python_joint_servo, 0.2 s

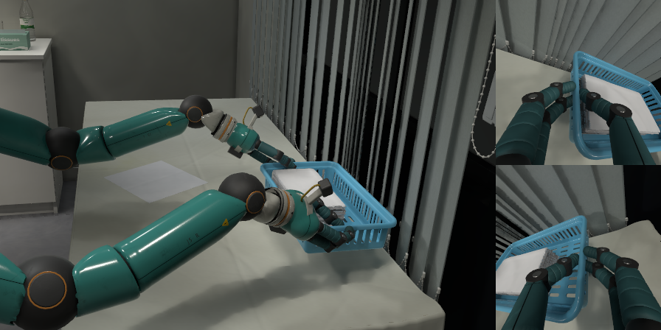R joints 91 26 -22 55 32 -43 126, 859 -78 854, 84 31 -45, 11 -90 -42, 1, tips 0 -6 144, 12 15 146, -12 9 146. L joints 84 30 -3 59 -146 50 -70, 856 211 854, 85 -25 -47, -4 -91 41, 0, tips 0 8 145, 12 -12 146, -12 -7 147. Torso joints 335. Camera 485 -872 1315, 23 90 -38, 97 -23 4
right.servo_j([1.592, 0.458, -0.388, 0.952, 0.560, -0.749, 2.206])
right.gripper.move(0.001)
right.move_thumb(0.000, -0.006, 0.144)
right.move_index(0.012, 0.015, 0.146)
right.move_middle(-0.012, 0.009, 0.146)
left.servo_j([1.461, 0.527, -0.044, 1.034, -2.544, 0.877, -1.224])
left.gripper.move(0.000)
left.move_thumb(0.000, 0.008, 0.145)
left.move_index(0.012, -0.012, 0.146)
left.move_middle(-0.012, -0.007, 0.147)
torso.move(0.335)

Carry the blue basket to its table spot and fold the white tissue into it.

right.servo_j([1.588, 0.460, -0.388, 0.959, 0.559, -0.751, 2.208])
right.gripper.move(0.000)
right.move_thumb(0.000, 0.005, 0.138)
right.move_index(0.012, 0.005, 0.142)
right.move_middle(-0.012, 0.000, 0.142)
left.servo_j([1.460, 0.527, -0.043, 1.034, -2.541, 0.877, -1.226])
left.move_thumb(0.000, -0.011, 0.134)
left.move_index(0.012, 0.004, 0.140)
left.move_middle(-0.012, 0.010, 0.139)
